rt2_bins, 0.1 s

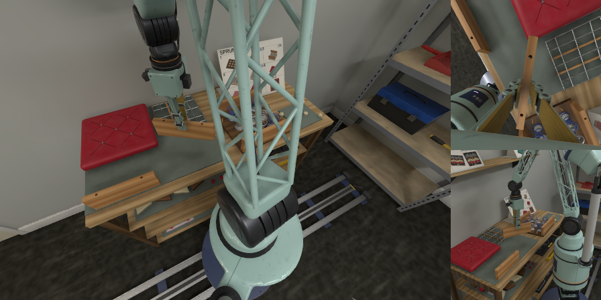R 432 -182 191, 0 2 -100, 43 -90 -2, 21. Base. Head -58 54. Camera 18 148 687, 31 -50 -81, -85 -53 0

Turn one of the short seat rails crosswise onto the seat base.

0 119 111 130 127 128 119 241 128 128 128 128 128
